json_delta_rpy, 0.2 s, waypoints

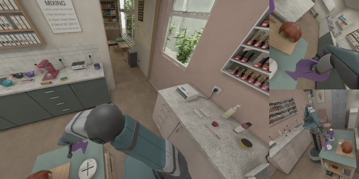R 277 561 297, 15 -4 -99, 17 99 -1, 1, tips 16 39 124, 22 54 126, 5 55 126. Base. Head -8 43. Camera 22 161 989, 72 -11 -68, -14 -99 0

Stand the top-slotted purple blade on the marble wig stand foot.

{"arm": {"position": {"x": 0.1, "y": 0.2, "z": 0.8}, "rotation": {"roll": -0.1, "pitch": -0.2, "yaw": -0.1}, "grip": 0.00, "thumb": {"thumb_x": 2.7, "thumb_y": 18.0, "thumb_z": -7.0}, "index": {"index_x": -1.4, "index_y": -12.3, "index_z": -5.0}, "middle": {"middle_x": 0.1, "middle_y": -6.8, "middle_z": -3.3}}, "base": {"forward": 37.9, "left": 1.8, "turn_left": 5.9}}
